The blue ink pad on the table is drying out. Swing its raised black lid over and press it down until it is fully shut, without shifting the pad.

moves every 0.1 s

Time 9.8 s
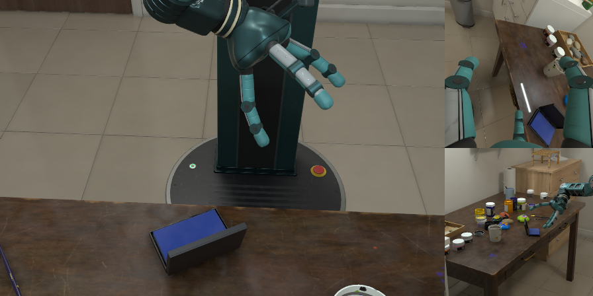C544 R529612389562560449436500423148t500416653i573542653m427542653e513555459

hold
R498497494501505499500
R494492484502512497500
R491489477503518495500
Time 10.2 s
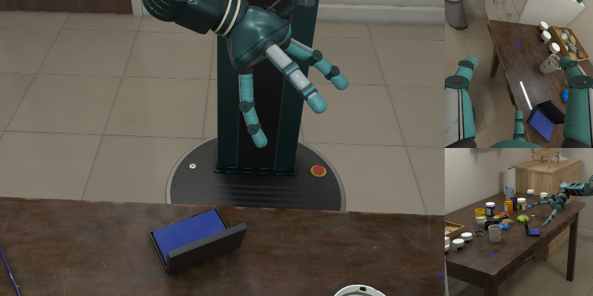C544 R527610384557559443428503431148t500416653i573542653m427542653e513555459

R489489474503519495500
R488491474503519495500
R488493474503519495500
R487494475503520495500
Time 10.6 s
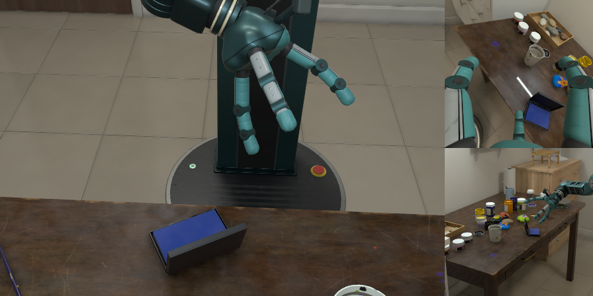C544 R522606373544559432412512454148t500416653i573542653m427542653e513555458

R486495475502520495500
R485496475502519496500
R485497475503519496500
R484498475503519495500
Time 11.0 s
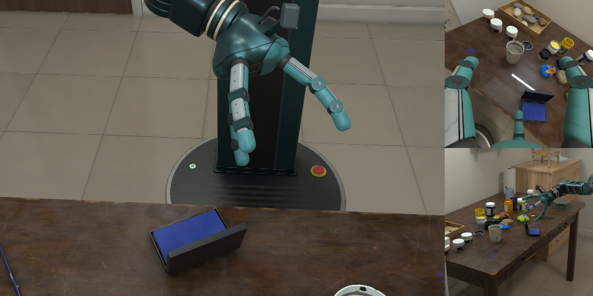C544 R515605362527560425404520481148t500416653i573542653m427542653e513555458

R484499476502519495500
R483499477502519495500
R483499477503519496500
R482500478503519496500
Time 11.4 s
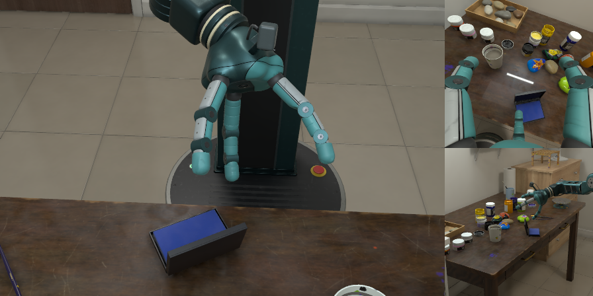C544 R507604352510562422404527509148t500416653i573542653m427542653e513554455

R482501479503519495500
R482501479503520495500
R481501479503520496500
R481501481503519496500
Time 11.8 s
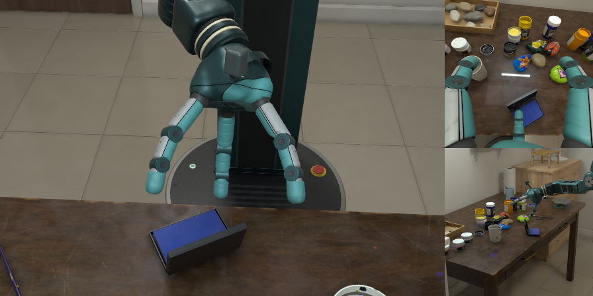C544 R498605343492565425413532537148t500416653i573542653m427542653e512553451

R481501481502519495500
R481501482502519495500
R481500483503519496500
R486499488503514497500
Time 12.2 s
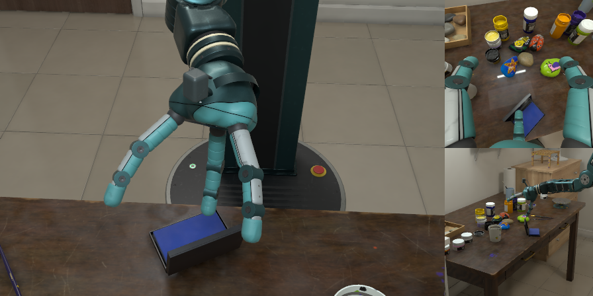C544 R490606336477569432429536560148t500416653i573542653m427542653e512551445

hold
hold
hold
R500500500
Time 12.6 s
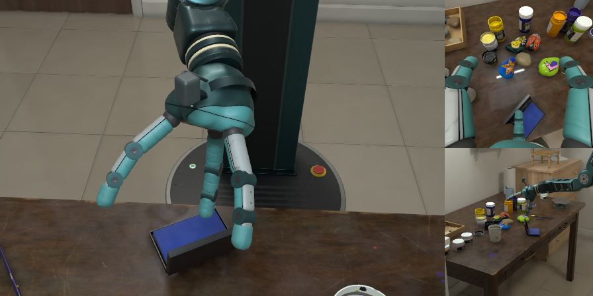C544 R489605335476570433431536563148t500416653i573542653m427542653e512551444

hold
Re501507502
R500499500e502513504
Re502516505
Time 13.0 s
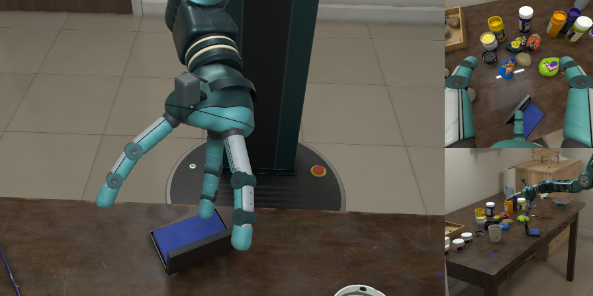C544 R489605335476570433431536563148t500416653i573542653m427542653e512553445

R500500500e502514504
Re501511502
hold
hold
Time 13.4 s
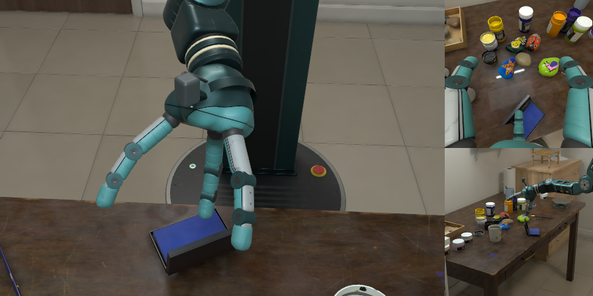C544 R489606335476570433431536562148t500416653i573542653m427542653e512558446

hold
R506505489
R511511479
R511519478
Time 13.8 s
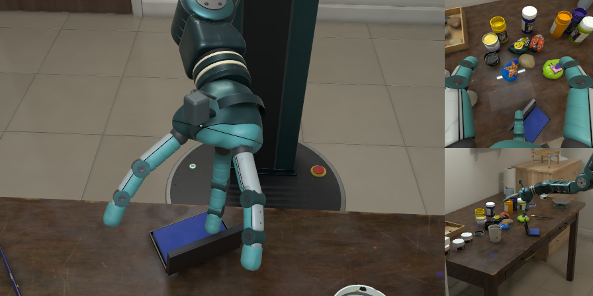C544 R492609330476570433431536562148t500416653i573542653m427542653e512556441

R508525485
R503526494
R498522503
R494513513
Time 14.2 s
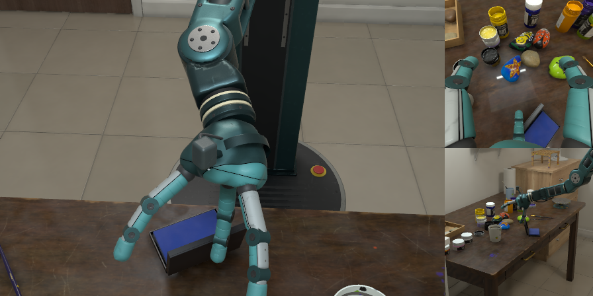C544 R493619328476570433431536563148t500416653i573542653m427542653e511551432

R491504520
R488500525
R488501527
R487504528
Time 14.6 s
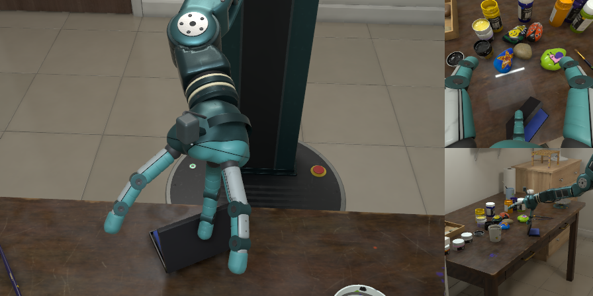C544 R488619339476570433431536562148t500416653i573542653m427542653e511556442

R487507527
R488511524
R490514521
R492515517
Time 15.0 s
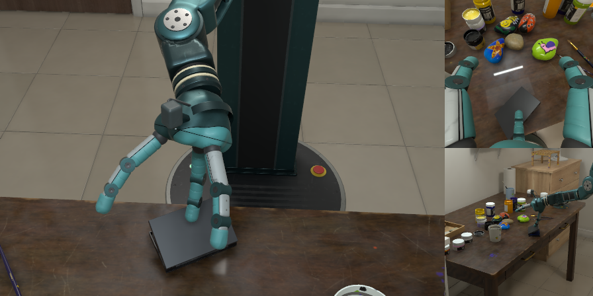C544 R483624349476570433431536562148t500416653i573542653m427542653e511559450

R494514512
R496512507
R498510503
R499509501
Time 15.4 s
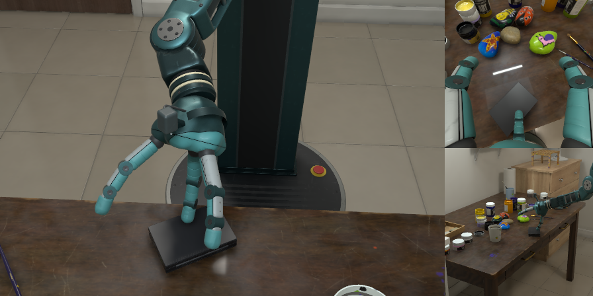C544 R482629351476570433431536562148t500416653i573542653m427542653e509558450

R500508500500501500500
R500506500
hold
Rm497502499
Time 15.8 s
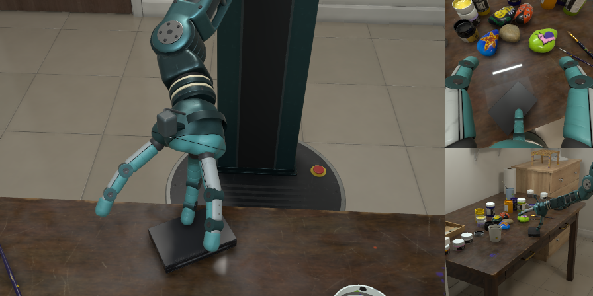C544 R482630352475571434431536563148t500416653i573542653m430540654e509558448

Rm496503498
R500502500m495503498
R501493500m494503498
R501481501
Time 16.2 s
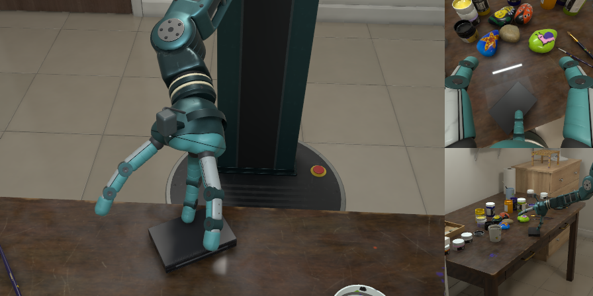C544 R482628352475571434431536563148t500416653i573542653m426543652e509558450

R502468504m498501499
R503461509m501499500
R504460513m502499501
R505462515
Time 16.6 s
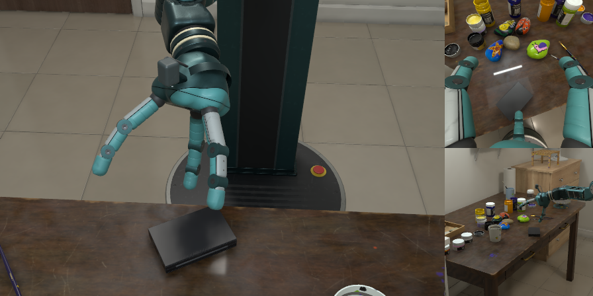C544 R483613356475570433431536563148t500416652i573542653m426543652e515562460

R505470514
R504478512
R502488507
hold
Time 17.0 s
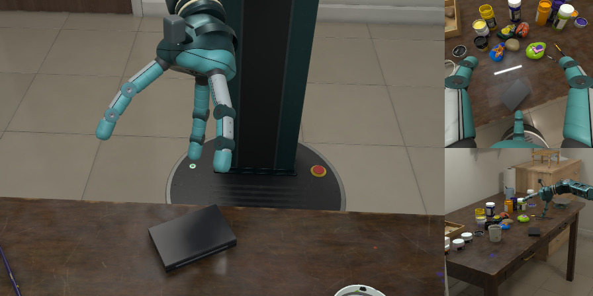C544 R484605360475570433431536563148t500416652i573542653m427542653e518563467

hold
hold
hold
hold
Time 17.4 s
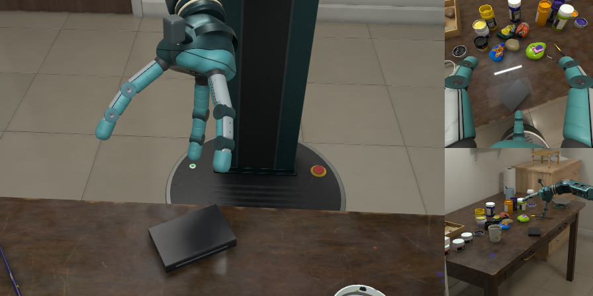C544 R484605360475570433431536563148t500416652i573542653m427542653e518563467

hold
hold
hold
hold
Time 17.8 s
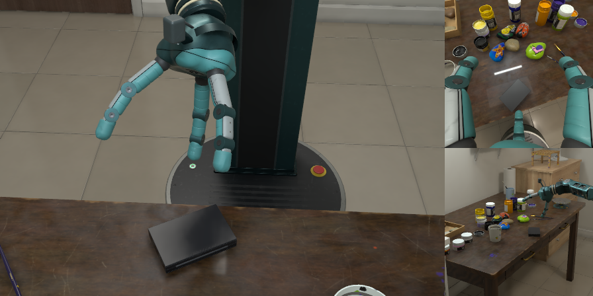C544 R484605360475570433431536563148t500416652i573542653m427542653e518563467

done
